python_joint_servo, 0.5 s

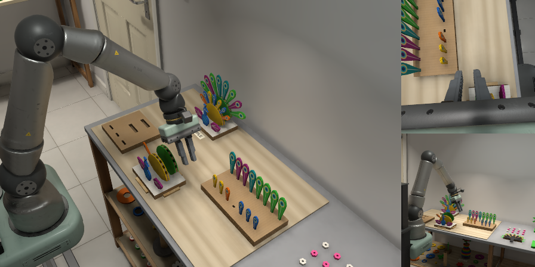R joints 6 16 0 118 -37 50 -71, 462 -151 152, -1 -46 -89, -100 1 0, 18. Torso joints 463. Camera 12 -855 971, 43 62 -65, 82 -58 0
arm.servo_j([0.112, 0.271, -0.002, 2.054, -0.643, 0.876, -1.236])
arm.gripper.move(0.018)
torso.move(0.463)

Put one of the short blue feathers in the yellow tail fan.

arm.servo_j([0.475, 0.414, 0.035, 1.795, -0.277, 0.863, -1.831])
